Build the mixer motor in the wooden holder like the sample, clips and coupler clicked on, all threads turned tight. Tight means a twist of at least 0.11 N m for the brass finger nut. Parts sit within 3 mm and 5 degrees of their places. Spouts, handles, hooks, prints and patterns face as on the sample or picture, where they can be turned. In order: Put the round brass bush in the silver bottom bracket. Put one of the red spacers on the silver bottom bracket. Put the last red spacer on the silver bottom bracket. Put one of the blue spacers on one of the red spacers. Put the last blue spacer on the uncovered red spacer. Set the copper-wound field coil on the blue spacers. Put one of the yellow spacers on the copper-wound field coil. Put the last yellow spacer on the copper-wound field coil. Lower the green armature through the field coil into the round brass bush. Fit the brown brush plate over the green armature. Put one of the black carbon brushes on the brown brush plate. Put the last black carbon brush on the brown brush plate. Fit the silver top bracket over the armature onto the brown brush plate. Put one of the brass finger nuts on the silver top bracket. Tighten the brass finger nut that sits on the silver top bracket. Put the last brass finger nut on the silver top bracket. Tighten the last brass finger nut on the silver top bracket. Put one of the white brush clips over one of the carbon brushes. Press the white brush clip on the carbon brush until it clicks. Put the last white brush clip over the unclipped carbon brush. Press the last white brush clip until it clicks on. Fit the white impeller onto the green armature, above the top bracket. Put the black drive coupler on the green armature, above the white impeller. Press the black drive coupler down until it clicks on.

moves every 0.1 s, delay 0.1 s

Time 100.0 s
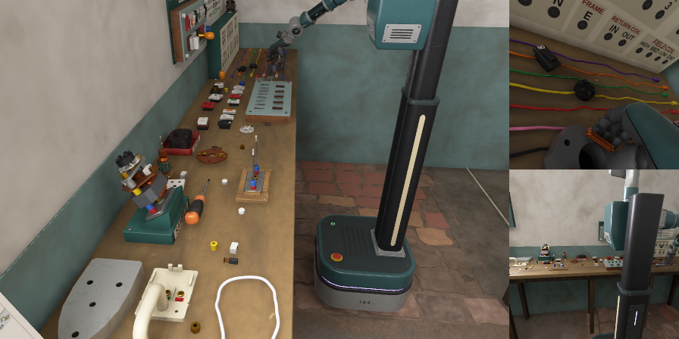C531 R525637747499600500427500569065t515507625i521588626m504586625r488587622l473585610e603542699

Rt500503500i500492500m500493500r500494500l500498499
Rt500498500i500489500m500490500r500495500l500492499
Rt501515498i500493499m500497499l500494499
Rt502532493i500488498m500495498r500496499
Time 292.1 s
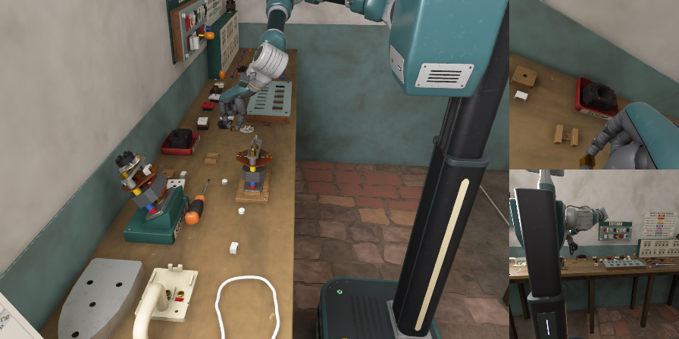C531 R483614500499600500411499545003t515534624i516559625m507545563r490543556l478541551e524527559

R526481469500482500500e499485494
R526482469500482500500e498485491
R524487472500484500500
R520493476500487499500
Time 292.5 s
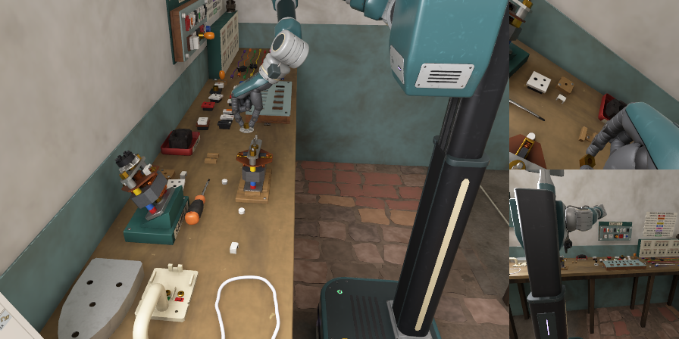C531 R493606487499600500402499520003t515534624i516559625m507545563r490543556l478541551e523521556

R512501485500492499500
R506508494499496500500
R503508498
hold
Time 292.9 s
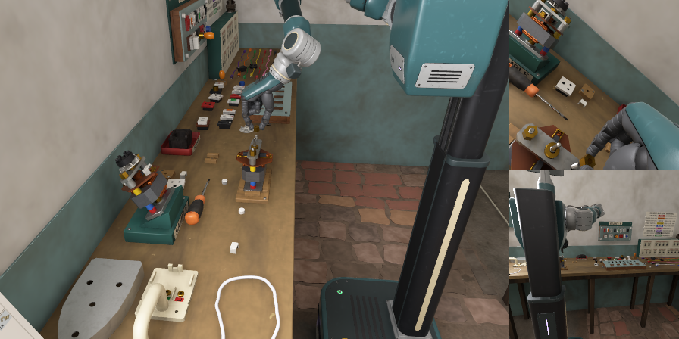C531 R499606480499600499400499506003t515534624i516559625m507545563r490543556l478541551e522521553

hold
hold
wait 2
R500500499501500501500
R499501498502500501500
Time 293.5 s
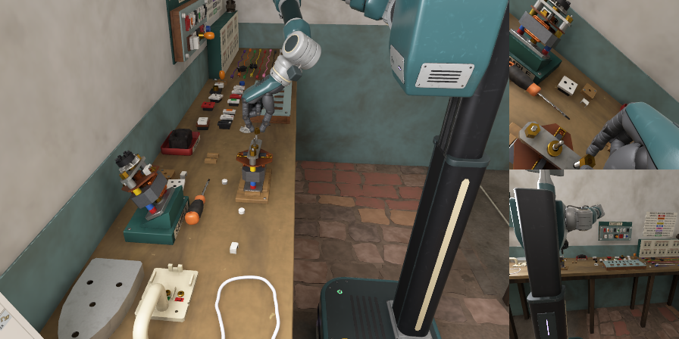C531 R499606480499600499400500506003t515534624i516559625m507545563r490543556l478541551e522521553

R500503497
R501505498
R501505499
R501505500
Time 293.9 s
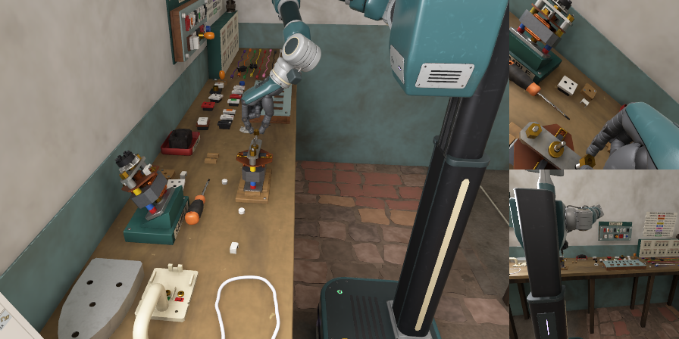C531 R499608480499600500400499506003t515534624i516559625m507545563r490543556l478541551e521522551

R501506499
R501506499
R501505498
R501505499
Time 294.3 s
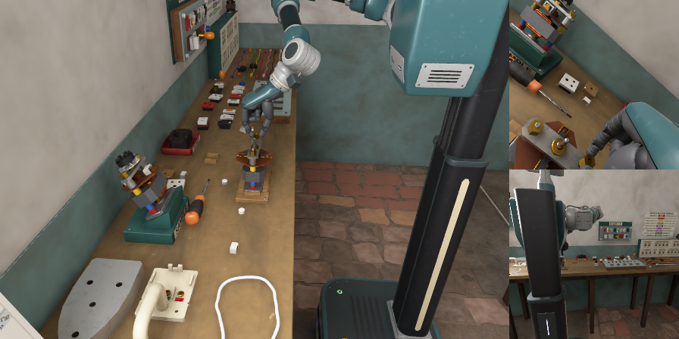C531 R499610480499600500400499506003t515534624i516559625m507545563r490543556l478541551e520524551

R501504499
hold
hold
R500500499500521500500
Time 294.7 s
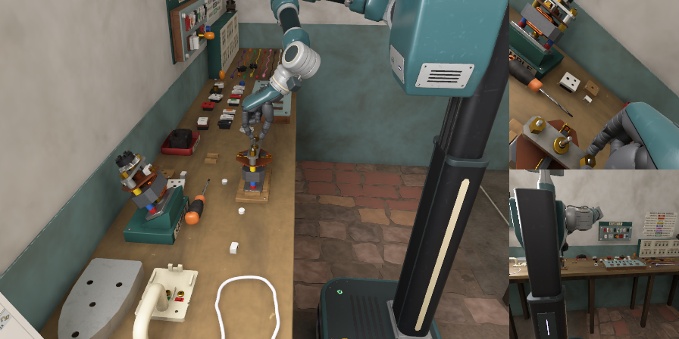C531 R499612480499600500400499506003t515534624i516559625m507545563r490543556l478541551e520525551

R500500500500541501500
R501500499500549501500t502511496e485517465
R501500499500550500500
R501500500500550500500
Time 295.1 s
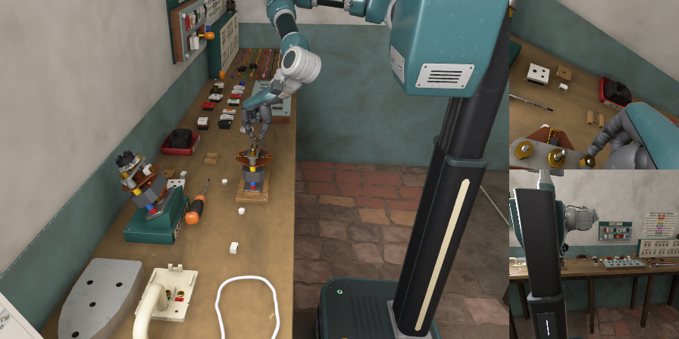C531 R498612480498600500414498551003t515534624i516559625m507545563r490543556l478541551e515530541

R501500500500546500500t503508498i501492498e493508475
R501500499500531500500t500503499i500498499
R501500499499515500500t499500500i500501500
Rt500499500i500501500
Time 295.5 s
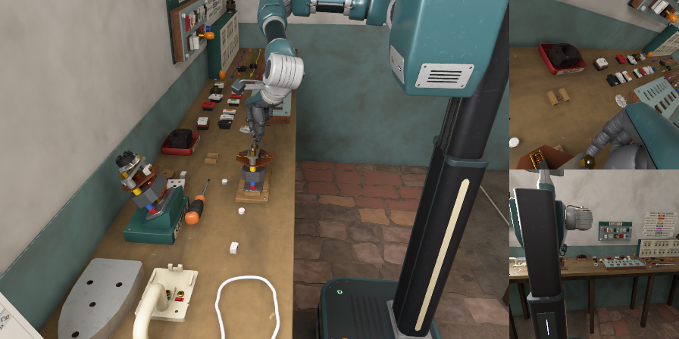C531 R498612480499600501461499592004t515533624i516559625m507545563r490543556l478541551e512535531

Rt500498500i500502500
Rt501498500i500502500
Rt500498500i500503500
Rm500500502r500499501l500499501
Rt500498500i499502500m500499505r500500503l500499504
